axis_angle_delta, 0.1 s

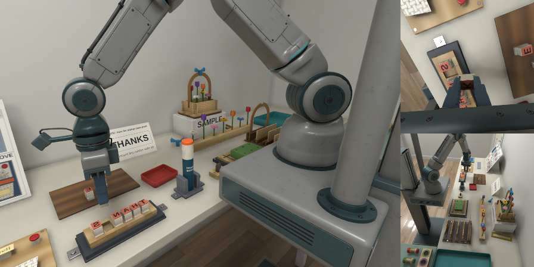R 315 447 88, 1 0 -100, 97 -25 1, 21. Base. Camera -141 550 385, 71 -62 -34, -66 -75 0

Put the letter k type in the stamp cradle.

position: -2.9 0.6 -0.8; rotation: 0.00 0.00 1.00 13.9; gripper: 1.6
base: 0.0 0.0 0.0
